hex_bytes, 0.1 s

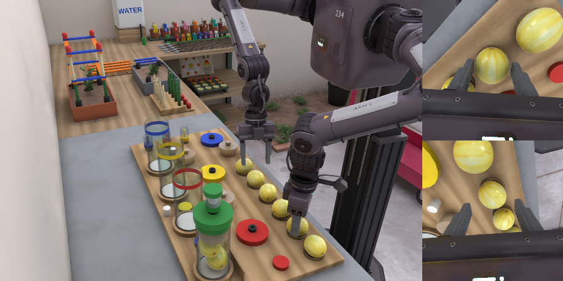R 135 627 976, 3 97 -26, 99 1 12, 66. L 224 675 743, 0 100 0, -39 0 -92, 57. Base. Camera 727, 0 49 87, 100 1 0

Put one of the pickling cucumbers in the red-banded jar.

8008008008008008006608057FC7FD80B80380081F800800800
